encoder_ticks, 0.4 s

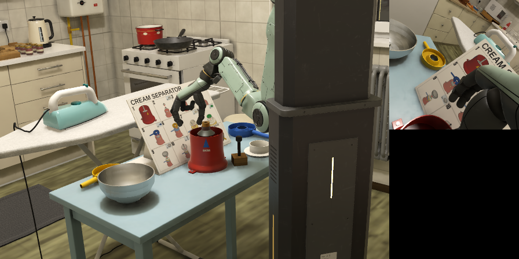R joints -13 8 111 31 -96 -48, 504 214 177, 0 0 -100, 34 94 0, 50, tips 16 25 148, 31 94 150, 8 94 150, -13 49 80. Torso joints 694. Base. Camera -1189 544 723, 93 -19 -32, -22 -98 -5
1902,2142,3314,2397,951,1507,50,16,25,148,31,94,150,8,94,150,-13,49,80,694,0,0,2048

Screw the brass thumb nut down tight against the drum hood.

1922,2148,3305,2406,944,1488,65,15,10,148,31,94,150,8,94,150,-13,49,79,694,0,0,2048
